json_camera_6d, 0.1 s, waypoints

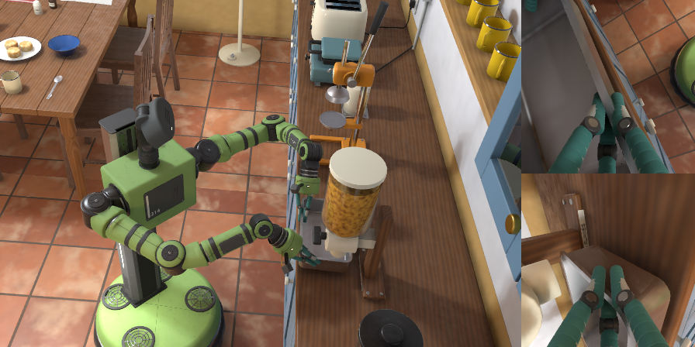R 174 279 1814, 75 53 40, -61 78 12, 7. L 146 154 1947, -11 99 13, -99 -12 3, 7. Camera 1501, 6 -73 -69
{"right": {"position": [0.174, 0.279, 1.814], "rotation": [0.248, 0.339, -0.908, -0.613, 0.780, 0.123], "gripper": 0.007}, "left": {"position": [0.146, 0.154, 1.947], "rotation": [-0.041, 0.123, -0.992, -0.993, -0.116, 0.027], "gripper": 0.007}}

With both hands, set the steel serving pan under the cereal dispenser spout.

{"right": {"position": [0.185, 0.332, 1.758], "rotation": [0.266, 0.327, -0.907, -0.599, 0.793, 0.110], "gripper": 0.000}, "left": {"position": [0.159, 0.203, 1.893], "rotation": [-0.019, 0.114, -0.993, -0.996, -0.092, 0.009], "gripper": 0.000}}
